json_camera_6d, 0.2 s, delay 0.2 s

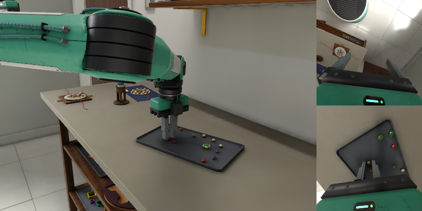R 34 89 832, -1 95 32, 83 -17 53, 17. L -663 -343 1213, 0 95 32, -74 -21 64, 110. Base. Camera 1174, 0 -95 -32
{"right": {"position": [0.034, 0.089, 0.832], "rotation": [-0.554, -0.265, 0.789, 0.832, -0.170, 0.527], "gripper": 0.017}, "left": {"position": [-0.663, -0.343, 1.213], "rotation": [-0.673, 0.234, -0.702, -0.740, -0.214, 0.638], "gripper": 0.110}, "base": [0.000, 0.000, 0.000]}

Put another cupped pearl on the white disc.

{"right": {"position": [0.034, 0.094, 0.834], "rotation": [-0.561, -0.264, 0.784, 0.828, -0.172, 0.534], "gripper": 0.009}, "left": {"position": [-0.663, -0.343, 1.213], "rotation": [-0.673, 0.235, -0.701, -0.740, -0.214, 0.638], "gripper": 0.110}, "base": [0.000, 0.000, 0.000]}
